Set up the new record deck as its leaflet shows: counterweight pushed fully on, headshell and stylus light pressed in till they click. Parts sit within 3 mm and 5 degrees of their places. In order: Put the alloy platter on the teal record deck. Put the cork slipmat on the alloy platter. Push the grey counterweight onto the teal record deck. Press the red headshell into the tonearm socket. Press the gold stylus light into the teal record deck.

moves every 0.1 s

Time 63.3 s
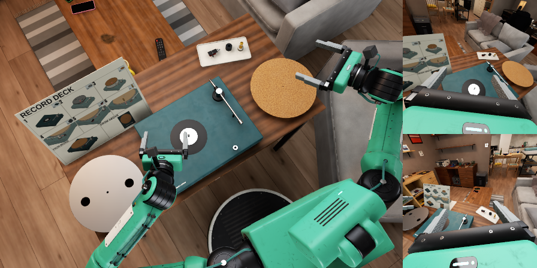C573 R583697366421529554555492583110e680751364 L480731319500546589600500500110e428745205

R501499499 L501499499
R501497499 L501497499
R501493499e500495500 L501493499e500494501
R501487499e500489499 L500487499e500487500
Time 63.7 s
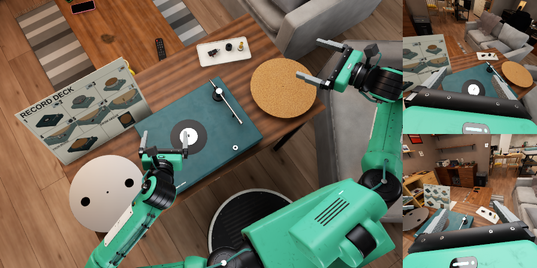C573 R583695366421529554555493583110e680750364 L480730319500546589600500500110e428744205

R501481498e500483499 L501481499e500482500
R501477499e500478500 L501476499e500478501
R500473499e498475501 L501473499e499478503
R500472499e497475502 L500472499e499478504
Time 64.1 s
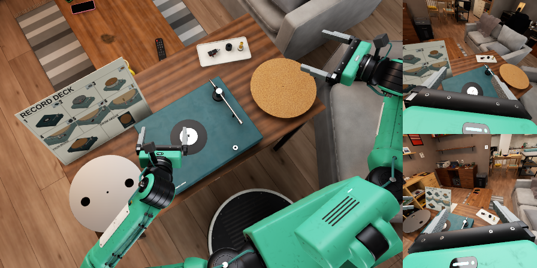C573 R583684366421529554555493583110e680740364 L480718319500546589600500500110e428735205

R501475499e498477501 L500475499e500479503
R501477499e500479500 L501477499e500480502
R501477499e500479500 L501477499e500479502
R501477499e500479500 L501477499e500479501
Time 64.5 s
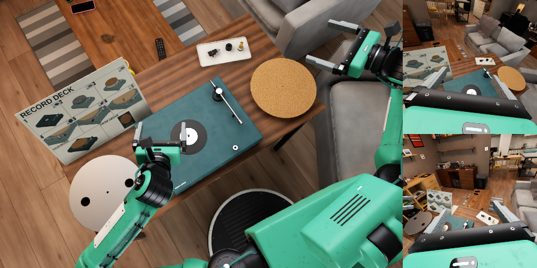C573 R583673366421529554555493583110e679729364 L480708319500546589600500500110e428725206

R501479498e500481500 L501479499e500479500
R501479498e500481500 L501479499e500480501
R501478499e500480500 L501478499e500480501
R501478499e500480500 L501478499e500479501
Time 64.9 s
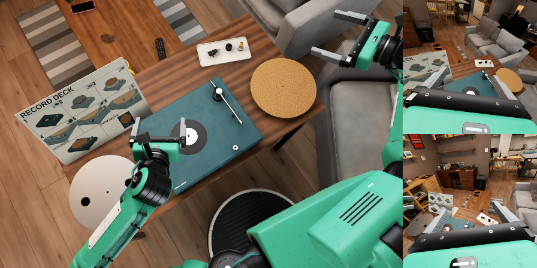C573 R583664366421529554555493583110e679720364 L480699319500546589600500500110e428715206

R501479499e500480500 L501478499e500479501
R501480499e500481500 L501479499e500481501
R501484499e501485499 L501484499e500483499
R501489499e502490498 L501490499e501486497
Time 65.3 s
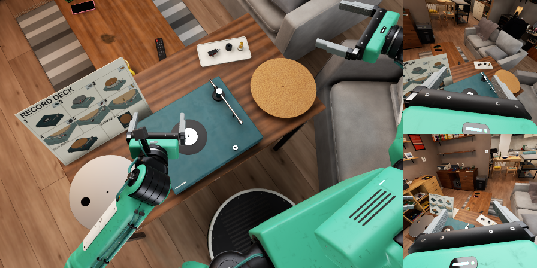C573 R583656366421529554555493583110e680712364 L480691319500546589600500500110e428706205

hold
hold
L500499499
hold
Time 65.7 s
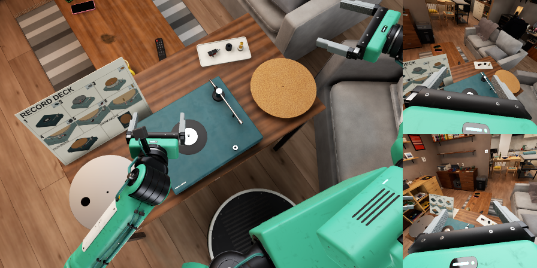C573 R584656366421529554555492583110e680711364 L480691319500546589600500500110e428705205

hold
B500501500
B498506499
B494516498
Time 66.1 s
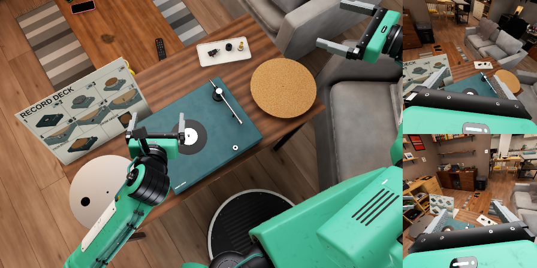C573 R583656365421529554555493583110e680711363 L479691319500546589600500499110e427705204

B489527497
B486536497
B483544496
B481551495
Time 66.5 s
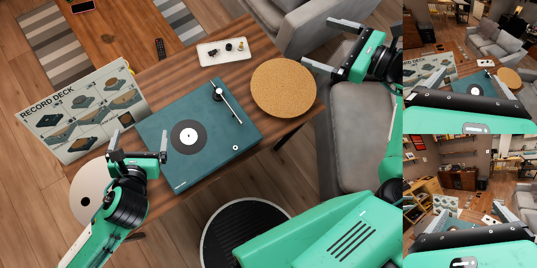C573 R571656351422529555556492583110e670710350 L467690306501546589600500498110e416704193

B479556494
B478559494
R500499499 B477561494
B477559494
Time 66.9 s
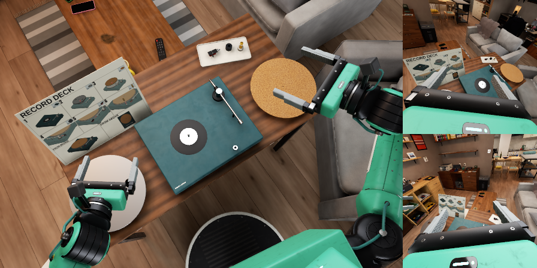C573 R554656331423529557557492582110e653711329 L449690288503546589600500496110e396705177

B478558494
B480553495
B483545496
B485538496
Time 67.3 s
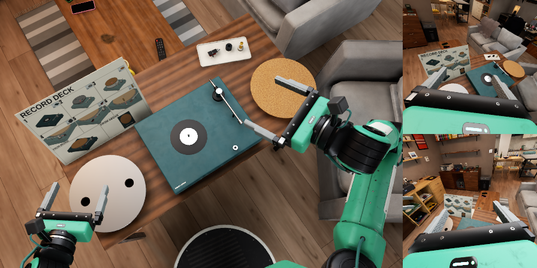C573 R540656315424529558558492581110e637711309 L435691273505545589600499495110e378705162

B489529497
B493518498
hold
hold
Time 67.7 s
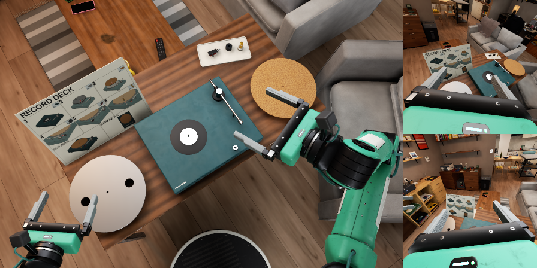C573 R535656309424529558559492580110e632711302 L429691268505546589600499494110e371705157

hold
hold
hold
hold
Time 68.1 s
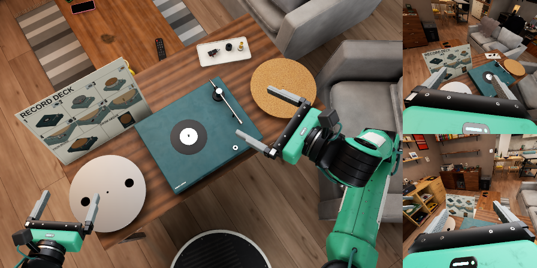C573 R535656309424529558559492580110e632711302 L430690268505546589600500494110e372705156

hold
hold
hold
hold
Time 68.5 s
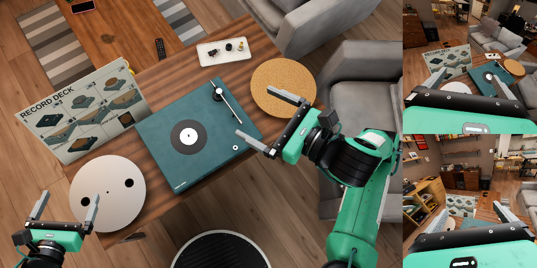C573 R535656309424529558559493580110e632711302 L430691268505546589600500494110e372705156

R497504499499501499460 L498503499499499500460
R491511500498501498460 L496508500497499500460
R483521501495502497460 L491517502494498499460
R475531503493503495480 L487525504491497498500
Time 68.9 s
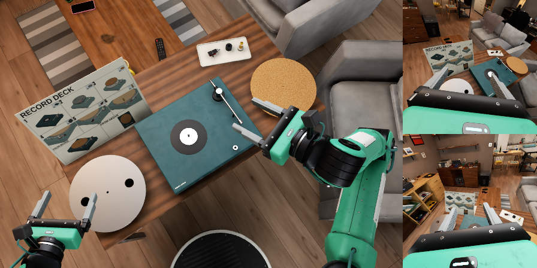C573 R530663310427535558561495579062e629711304 L427696269503552586600498497093e372705156

R470537504492504494500 L484529505490496498460
R468541503491505493500 L484532504489495498480
R468542503490505493500 L484532504489495498500
R469541502490504494500 L484532504489496498500
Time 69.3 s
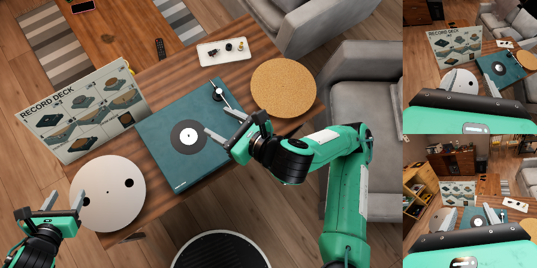C573 R515682312435551557566499575062e616715308 L419711272500565576600495504062e372708157

R469542501490504493500 L484532503488496499500
R469543502490505493500 L485533503488495499500
R469543501491505493500 L484533503489495498500
R469543500491504493500 L484533503489496498500
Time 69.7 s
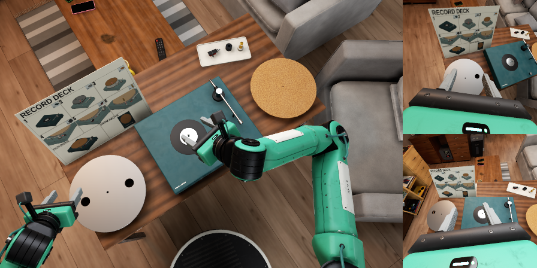C573 R500701313446565553571502570062e601721310 L411726274498577563599493512062e372711160

R469542500490504494500 L485532503489496498500
R470543499490504493500e477504502 L486532502489495499500
R471543499491505493500e478501502 L487532502489495499500
R472542499491505494500 L487531502489496498500
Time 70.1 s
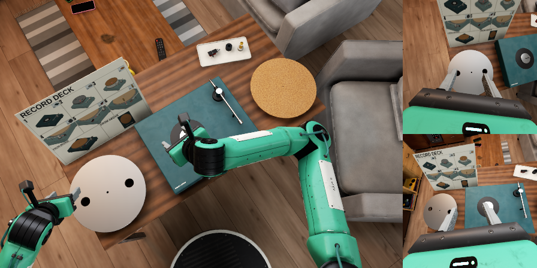C573 R486721314457578546576505564062e589724310 L404741275496587549598493520062e373715164

R472543497490504494500 L486532501489496498500
R472543496490504493500 L486533501489496499500
R472544495490505493500 L487533501489496499500
R473544495491505494500 L488532500490496499500
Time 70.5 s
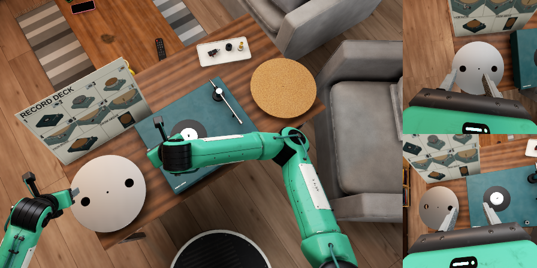C573 R473741312469588535581506558062e575730308 L397756276497594533596494527062e374719169

R474544494491504494500 L488533499490496499500
R474544492490504494500 L489533499490496499500
R475544490490504494500 L490532499491496498500
R476544490491504494500 L490532497491496498500
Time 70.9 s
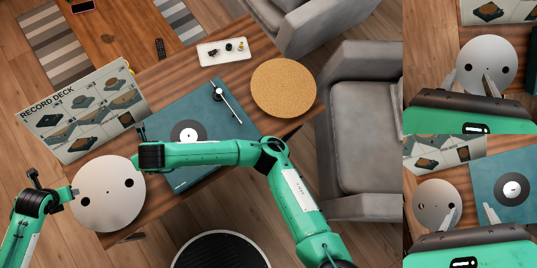C573 R461761309480595523585505552062e562736302 L392771276498598519594495534062e376724174

R477545488491505493500 L490534495491496499500
R479544486491505494500 L492533495492497500500
R480545484491504494500 L494532494493497499500
R482545482491504494500 L496532492493497499500
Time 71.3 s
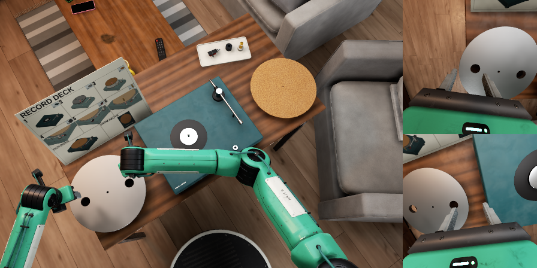C573 R452780304491599512589503546062e549742295 L388785274499600508592497538062e378729177

R485542481492504495500e474514477 L497531490495498500500
R488536482494503496500 L499526490497499500500
R492526486496502497500 L501518491498499500500
R496515491497501498500 L502510494499499500500
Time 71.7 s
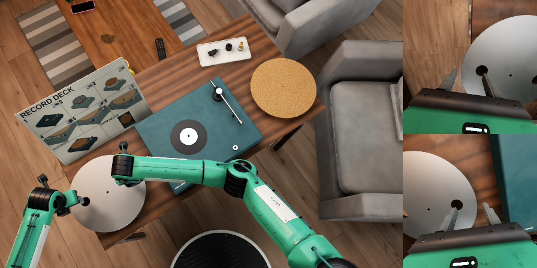C573 R446796296499600502591500541062e540747286 L387797270500600502591499541062e379732177

R499506496 L502504497
hold
hold
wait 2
R502498499 L501498500
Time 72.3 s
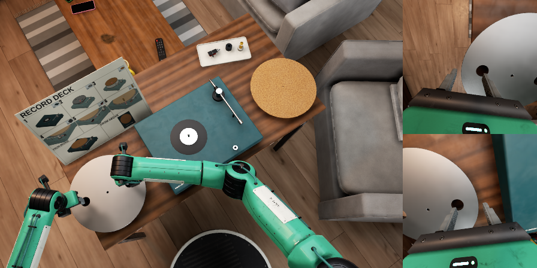C573 R445798296499600501591500541062e539747285 L387798269500600501591499541062e379732177

L502497499
R502498499 L502497499
hold
hold
hold
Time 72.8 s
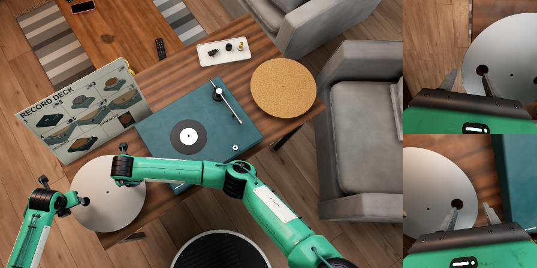C573 R446798295499600501591500541062e539747285 L387798269500600501591499541062e379732177

R502504500 L500504500
R502511500 L500511500499500500500
R502518500 L500518499
R501521500 L499521499
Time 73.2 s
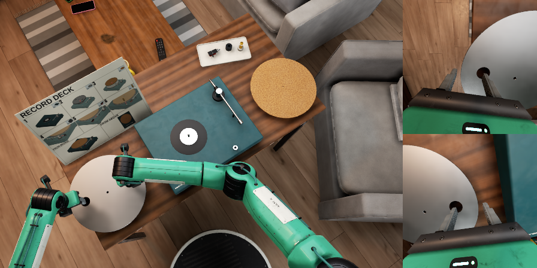C573 R446802296499600501591500541062e539748284 L387803269501600500591499541062e380734178

R501519500 L500518500
R501513499 L501512500
R502507499 L501506499
hold
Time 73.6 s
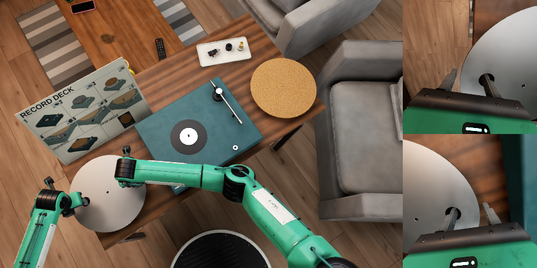C573 R446809296499600501591500541062e539750283 L386809269500600500591499541062e381737178

hold
hold
R501499500500501500460 L501498500500500500460
R501499500500501500460 L501498500500500500460
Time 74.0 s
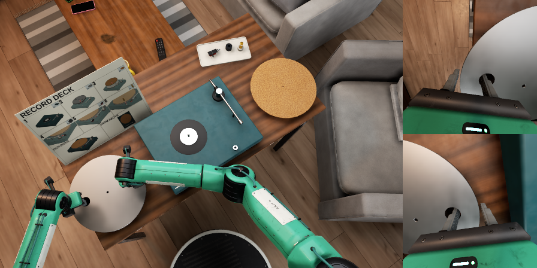C573 R446809296499600501592500540052e539750283 L386809269500600500591499541052e381736178

R501498499500500500460 L502498500500500500460
R501498499500499500490 L502499499500500500490
R501498499500499500490 L502499499500500500490
R501498499500500500490 L502499500500500501490
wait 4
R501496499 L502496500
R501491499 L502492500
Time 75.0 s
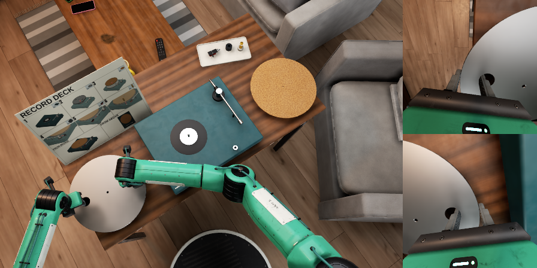C573 R446809296500600500592500540043e539750283 L386809269500600500591500541043e381736178

R501482499 L501483500
R500472499 L501472499
R501462499 L502464499
R502456499 L502457500
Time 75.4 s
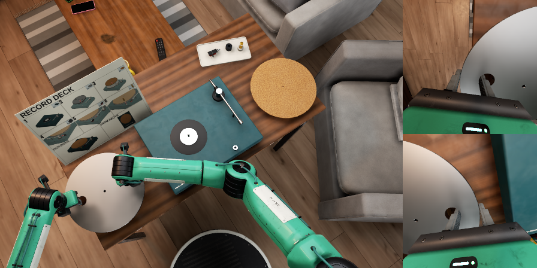C573 R446797296500600501592500540043e539747285 L386797269501600500591499541043e380733177

R501454500e495487507 L502454500
R502455501500499500500 L503455501
R506462506500498500500 L507462505500500500500
R511470513 L513470510501499500500
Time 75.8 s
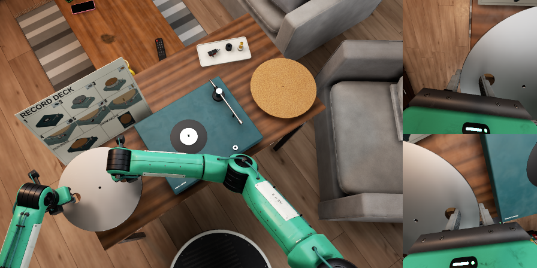C573 R447781298500600501591500541043e539742289 L388781271501600500590499543043e377728178

R519481522500496500500 L523481517501498500500
R526490529500496500500 L530490523500497501500
R530495532500496500500 L534495526500498500500e511508533
R531496532500496500500 L535496526501498500500e512507533
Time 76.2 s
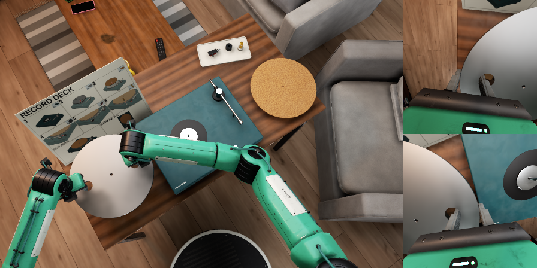C573 R458778311500600501589500545043e548739296 L400778281501600500588500547043e380730189

R532496529500496500500 L536497524501498500500e513507532
R533496528500496500500 L537496523501499500500
R534496527500496500500 L537496523501499500500
R534496526500497500500 L538496522501499500500
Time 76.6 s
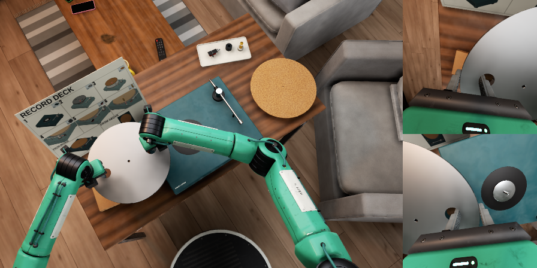C573 R472778324500600501587500549043e561738301 L416778292501600500586499551043e387733203

R535496526500497500500 L538496522
R536496525500497500500 L539496521501500500500
R536496523500497500500e525499504 L539497520501500500500
R537496522 L540496519
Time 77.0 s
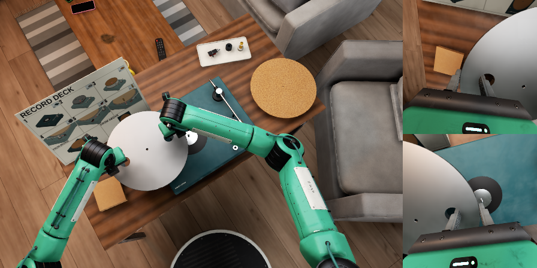C573 R488778336500600501586500551043e574737304 L432778302501600500584499554043e395736216

R537496521500498500500 L540496519501501500500
R538496520500498500500 L541496519501501500500
R538497519 L540497518501501500500
R538496518500498500500 L541497517
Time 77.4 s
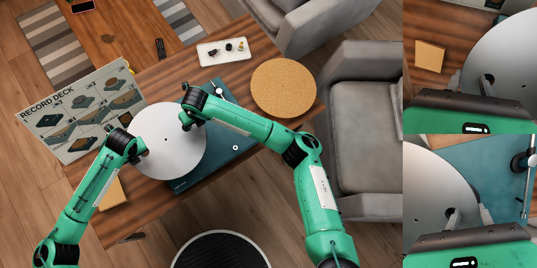C573 R503778345500600501585500553043e587736305 L447778310501600500584499555043e406737228

R538496517 L541496517
R538497516 L540497516
R533501513 L534501513501501500500
R525505510 L527506510
